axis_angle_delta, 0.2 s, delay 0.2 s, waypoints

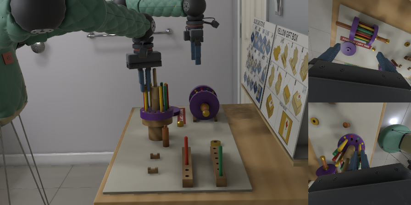R 655 -203 195, 0 0 -100, -98 -21 0, 8. L 864 57 242, 0 0 -100, 0 -100 0, 110. Camera 646 -1591 509, 2 97 -26, 100 -4 -5

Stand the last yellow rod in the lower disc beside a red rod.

right position: 0.0 0.0 0.0; rotation: 0.44 -0.87 -0.22 0.1; gripper: 1.6
left position: 0.0 0.0 0.0; rotation: -0.70 -0.71 0.01 0.1
